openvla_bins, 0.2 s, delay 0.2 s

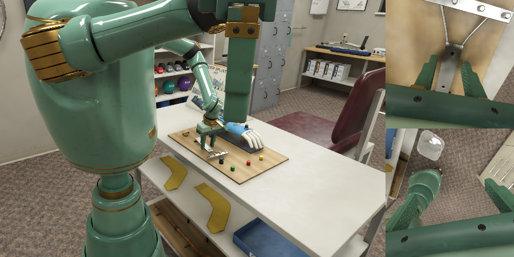R 49 -43 294, -3 91 42, -18 41 -89, 110. L 68 78 1230, -8 86 51, -87 19 -46, 40. Base. Camera 620, 3 -91 -42

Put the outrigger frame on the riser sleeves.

128 128 128 128 128 128 255 128 128 128 128 128 128 93 128 128 128
